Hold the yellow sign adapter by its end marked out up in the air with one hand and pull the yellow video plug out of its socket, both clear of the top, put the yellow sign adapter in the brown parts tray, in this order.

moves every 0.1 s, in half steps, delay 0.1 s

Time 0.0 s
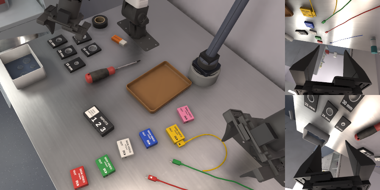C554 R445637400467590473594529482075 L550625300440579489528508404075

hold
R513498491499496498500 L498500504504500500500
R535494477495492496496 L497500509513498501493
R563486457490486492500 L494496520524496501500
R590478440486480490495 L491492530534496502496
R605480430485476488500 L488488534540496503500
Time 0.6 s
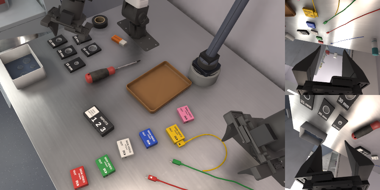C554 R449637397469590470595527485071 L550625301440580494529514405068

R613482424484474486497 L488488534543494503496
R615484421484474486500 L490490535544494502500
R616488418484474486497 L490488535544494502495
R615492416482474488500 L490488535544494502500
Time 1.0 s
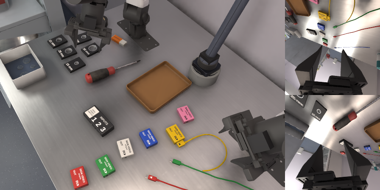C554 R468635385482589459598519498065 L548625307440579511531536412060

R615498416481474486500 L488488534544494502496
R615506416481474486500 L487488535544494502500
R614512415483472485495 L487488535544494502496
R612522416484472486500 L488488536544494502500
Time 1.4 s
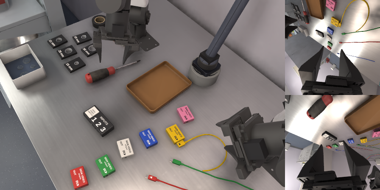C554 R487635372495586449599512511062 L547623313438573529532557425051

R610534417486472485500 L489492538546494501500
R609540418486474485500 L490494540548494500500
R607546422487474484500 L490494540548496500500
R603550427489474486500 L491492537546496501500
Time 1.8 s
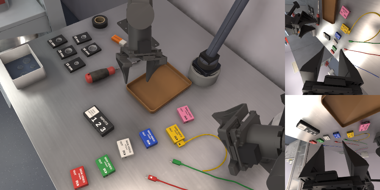C554 R505638357510580441596506525057 L544621319436563544533574441047

R599554431489474486500 L490492535545494500497
R581552445490478488500 L493494530538496499497
R562544460493482490500 L495496525531496499500
R540532477 L496498517522498500500
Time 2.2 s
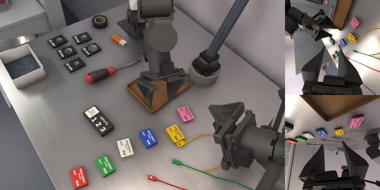C554 R521645345525574437592502539057 L543620324434551556533586461044

R522520490501494497500
hold
hold
R509510496501498497497
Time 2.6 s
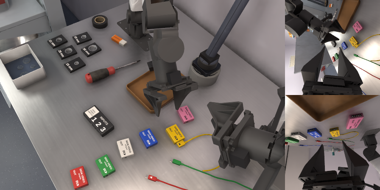C554 R525648342529572437591501542057 L542620326433546559533589468044

R515522490503496498500
R521536484504494500500
R526550478506492498500
R528552470506490498500
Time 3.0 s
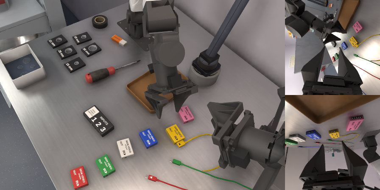C554 R526651342530573439590500543054 L542620326433546559533589468044

R528550465504490500500
R524546468504490500497
R518538476
R514530484502492499500
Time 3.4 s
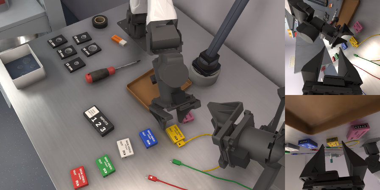C554 R529660338532576444588498547054 L542620326433546559534589468044

hold
hold
hold
R506508494500498500493
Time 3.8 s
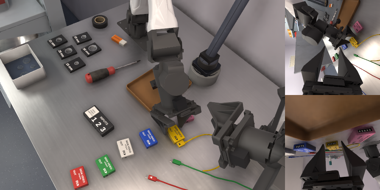C554 R530663336533576445587497549051 L542620326433546559534589468044

hold
R506508494500498500460
R506508494500498500460
R506508494500498500490
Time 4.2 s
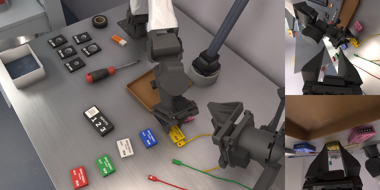C554 R530663336533576445587497549034 L542620326433546559534589468044

R506508494500498500490
R507508496500498500490
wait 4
R507492496495494496500 L497502507504500500497
R507474496490488492500 L495504508504500500493
R504446500480482487500 L492506510
R499416506472476482500 L490506511503500501495
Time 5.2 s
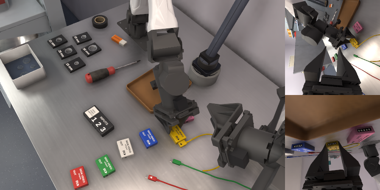C554 R531663336536575445586496551034 L542620326434546559534589469037

R490394507465474480500 L490506514
R486388504463474476500 L490508514
R480394510463474476500 L492508513
R476404515465474480500 L492508513
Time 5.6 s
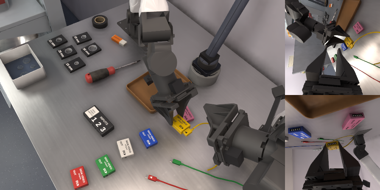C554 R530649337552562440578496563034 L540622328434546559535589469032

R476420518470476483500 L493508512
R482438516477482486500 L495506510501500502497
R489460512 L497504507501500502497
hold
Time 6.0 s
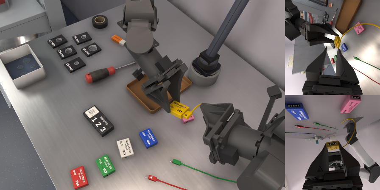C554 R526636340565546440568498573034 L539623329434546559534589469030

R498488504494498499500
hold
hold
hold
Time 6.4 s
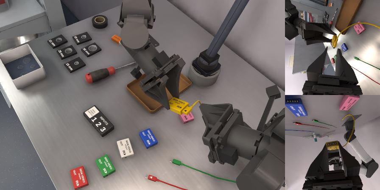C554 R526634341567544440567499574034 L539623329433546559534589469029

R498490501 L495510510504502502500
L486520516505504504496
L480530520507506507500
L475532523507506510500
L472532527508506509500
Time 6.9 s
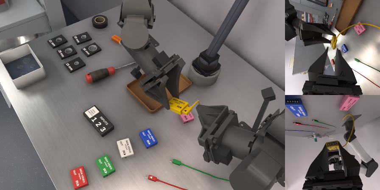C554 R526634341567544440567499574034 L537626330433544560532590470025

L474526529508506509500
L479518526507506507500
L485510521
L494504516
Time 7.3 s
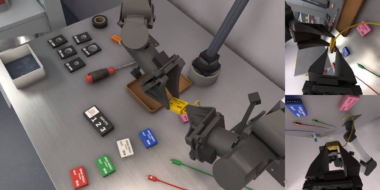C554 R526634341567544440567499574034 L532631334433539563527592472025

hold
L502502506503502501500
L503502505501502502493
hold
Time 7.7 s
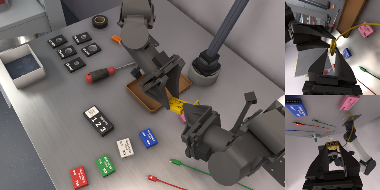C554 R526634341567544440567499574034 L531631335433537564525593472025

L503500505
hold
L503500505503502501482
hold
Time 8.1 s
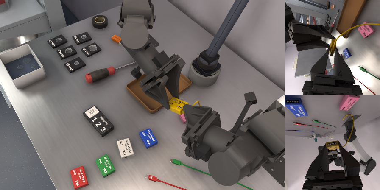C554 R526634341567544440567499574034 L531632335433538564525593472014

hold
hold
L503500505503502501504
L504500502
L507498500
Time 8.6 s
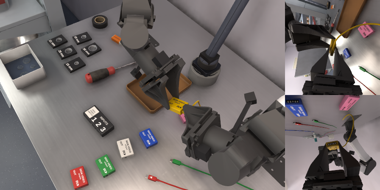C554 R526634341567544440567499574034 L531632335433537564525593472018

L509496499
hold
hold
hold
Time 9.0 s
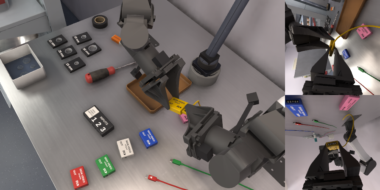C554 R526634341567544440567499574034 L532632336434537565526593473018

L498494497499500503482
hold
hold
hold
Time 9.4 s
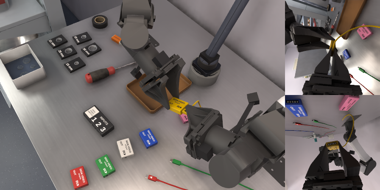C554 R526634341567544440567498574034 L532632336434536566525593473007

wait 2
R490504511506502501500 L500488493501498502500
R484520520517506504500 L503478491
R477538534529510505500 L505468490504498502500
R469556548540514507500 L507462488505498504500
R466578565551518510500 L508462487
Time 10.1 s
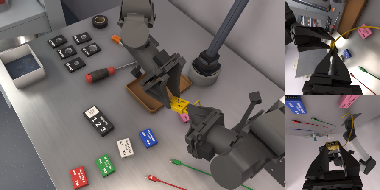C554 R526633340567544440567499574034 L533629335434536566524593473007

R459596581561520510500 L508462487507496503500
R453608593570524512500 L507460488
R499500498498500501500 L499500498500500500500
R499502498497500499500
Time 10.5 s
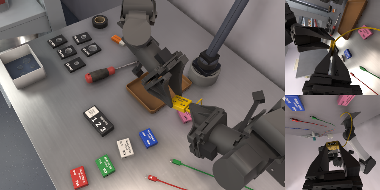C554 R527632341567545441567497575034 L534628335434536566524593474007

hold
hold
L499500498
L499500498500500500511
L499500498500498500500
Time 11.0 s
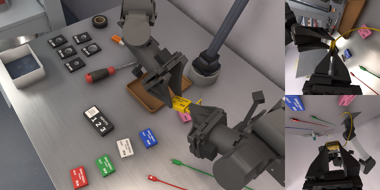C554 R527631340568543441566499575034 L534628335434536566524593473007

L497500499498496501500
L495500496496492500500
L492504491492488498500
L493506493493488497500
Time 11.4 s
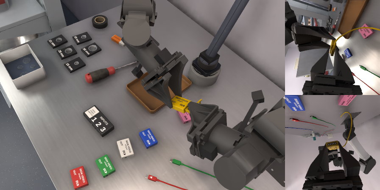C554 R527631340568543441566499575034 L533628335433536565524593473018

L496506493
L498506497497496499500
L500506500497498499496
hold
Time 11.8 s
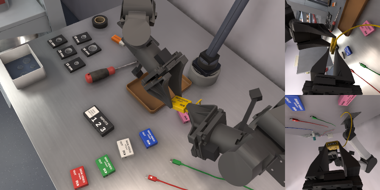C554 R527631340568543441566499575034 L532628334430538561526592471018

hold
hold
L500504500500500500486
hold
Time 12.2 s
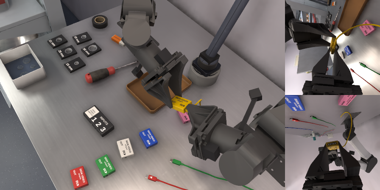C554 R527631340568543441566499575034 L532628333430539560526592471014

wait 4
R490524514514506503500 L502490496
R484542523528510506500 L503478491501498502500
R477556534538514507500 L507470488
R467570545546518508500 L506464487
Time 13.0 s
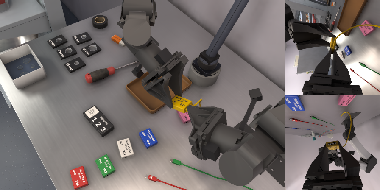C554 R527631340568544441566499575034 L533628333430539560527592471007

R461588558557522511500 L506464487500498504500
R454604573565526513500 L507464488503496505500
R447618584574528514500 L504466488
R439630597580530517500 L504464488
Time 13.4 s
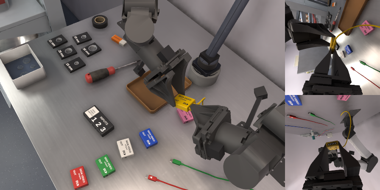C554 R528629339568544441566497575034 L534625332430539560527592470007

R437638605583532518500 L504462488
R455614596571524514500 L503462493503500508500
R478566569549514509500 L505474497
R483536547532510508500 L505478497502498503500
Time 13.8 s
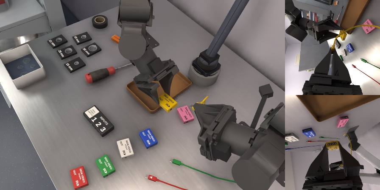C554 R520644351557567452576480562034 L534621330428538558526592471007

R484524539525508505500 L504478495
R486518530522508505500 L504480495
R490514521 L502482496
hold
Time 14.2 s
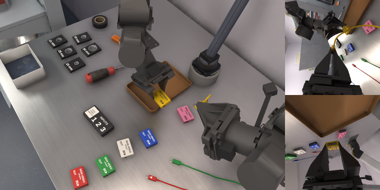C554 R518649358552576461579473555034 L535619329428538558526592472007

hold
hold
hold
R493504512503508505500 L498512494498506501500
R495504525501514509500 L499538487495510496500
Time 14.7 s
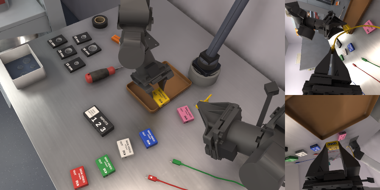C554 R518650359552577462580473554034 L536618329428538558526592472007

R494508542494522513500 L498570478492518491500
R495508555489526516500 L500598474489522486500
R498516556488526518500 L500616474486524483500
R498524552487528520500 L502622477486524483500
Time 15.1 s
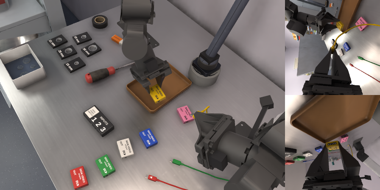C554 R517651365542580457587478545034 L535628326435543562527590466007

R497538543487528520500 L501626483486526483500
R497548535489528519500 L501628490487528480500
R498548523489526516500 L501616497488524482500
R499542510490522514500 L504598502489520486500
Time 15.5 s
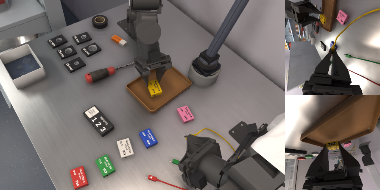C554 R516657373525581447595492532034 L534648322448554567529584455007

R501530502489516509500 L503572505491516489500
R500520500492510505500 L503552505495512492500
L505532504
R498512508502502503518 L504518502498504497513
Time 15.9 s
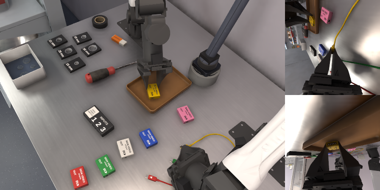C554 R516662373514579440598499522034 L534661323459560568530580448007

hold
R499512513504502502500
hold
hold
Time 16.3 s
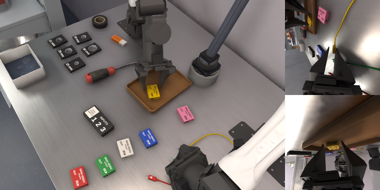C554 R516662373513578439598500521052 L534663323460561568530579447020

hold
R499500513503500501500 L507504493
R497486514500500500500 L512500482
R492462513497500499500 L517488468
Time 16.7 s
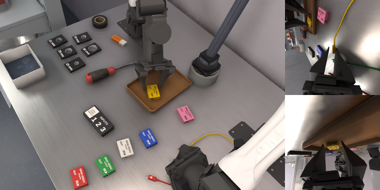C554 R516662373513578439598500521052 L535663322460561568530579447020

R488440510493500500507 L517472453499500498514
R480418506487500499500 L514452444
R470404505483500496508 L514434444500500500528
R462400508482500498500 L510420449
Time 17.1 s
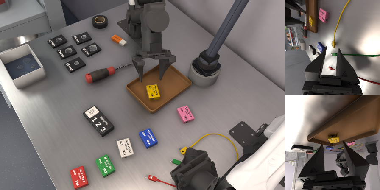C554 R513653376513576436598500520067 L538657315461561569530579447045

R458408513483500496503 L507414455499500498508
R461424513486500497500 L504424466
R467442512 L504438473
R479462509494498499500 L502460482497500502500
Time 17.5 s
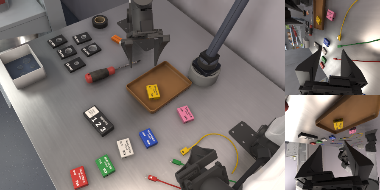C554 R507640377514570430598500520070 L539644309461561569531579448060

hold
hold
hold
L501494494
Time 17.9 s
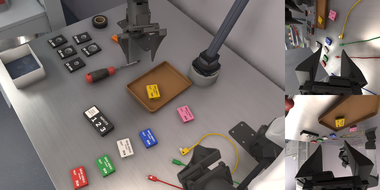C554 R505637378515569429598500521070 L539641308461561569531579448060

hold
hold
hold
hold
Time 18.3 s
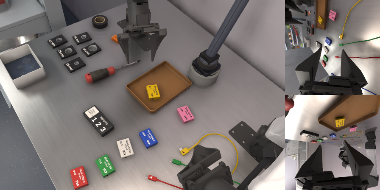C554 R505637378515569429598500521070 L539641308461561569531579448060

hold
hold
